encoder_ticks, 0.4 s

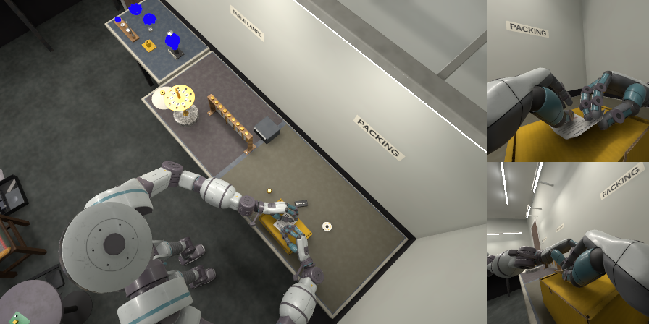R joints 48 47 -67 74 -9 63 102, 596 -147 116, -31 87 -38, 60 49 63, 0, tips 21 48 153, 30 66 154, 6 71 154. L joints 32 26 -55 101 -28 -24 92, 667 -107 110, 46 -62 -64, -79 5 -61, 11, tips 22 -45 152, 30 -76 155, 6 -77 154. Torso joints 561. Base. Camera 342 -249 1711, 15 32 -94, 88 -47 -2
2592,2587,1282,2890,1946,2760,3212,0,21,48,153,30,66,154,6,71,154,2411,2346,1425,3194,1726,1775,3091,11,22,-45,152,30,-76,155,6,-77,154,561,0,0,2048

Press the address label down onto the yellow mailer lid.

2605,2594,1269,2897,1945,2747,3255,24,22,33,153,30,78,154,6,79,154,2412,2345,1424,3192,1726,1774,3090,35,18,-20,155,30,-76,155,6,-77,154,560,0,0,2048
